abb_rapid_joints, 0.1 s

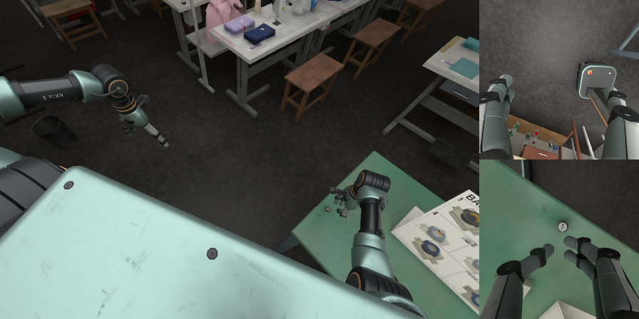R joints 15 2 69 1 -83 -7, 493 -252 890, 0 -1 -100, 99 12 0, 13, tips 0 -16 145, 12 15 147, -12 14 147. L joints -24 88 107 -99 67 -71, 378 494 1110, 0 0 -100, 0 -100 0, 126, tips 0 75 145, 12 -74 147, -12 -74 147. Torso joints 944. Base. Camera 115 28 1689, 46 19 -87, 39 -92 0
T_ROB_R: MoveAbsJ [14.7,1.7,68.7,1.4,-83.2,-7.4], vmax, fine, tool0;
T_ROB_R: g_MoveTo 13.3;
T_ROB_R: Set_thumb [0.0,-15.8,145.4];
T_ROB_R: Set_index [11.5,15.0,146.6];
T_ROB_R: Set_middle [-11.5,14.3,146.7];
T_ROB_L: MoveAbsJ [-24.4,88.1,107.3,-99.4,67.4,-71.2], vmax, fine, tool0;
T_ROB_L: g_MoveTo 126.1;
T_ROB_L: Set_thumb [0.0,75.1,145.4];
T_ROB_L: Set_index [11.5,-74.1,146.5];
T_ROB_L: Set_middle [-11.5,-74.1,146.5];
Set_torso [944.3];
Set_base [0.0,0.0,0.0];

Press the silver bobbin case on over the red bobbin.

T_ROB_R: MoveAbsJ [16.6,0.1,65.9,-0.2,-82.5,4.8], vmax, fine, tool0;
T_ROB_R: g_MoveTo 13.5;
T_ROB_R: Set_thumb [0.0,-15.6,145.6];
T_ROB_R: Set_index [11.5,14.9,146.9];
T_ROB_R: Set_middle [-11.5,14.2,146.7];
T_ROB_L: MoveAbsJ [-25.0,88.8,107.4,-98.9,66.7,-71.0], vmax, fine, tool0;
Set_base [0.0,0.1,0.0];
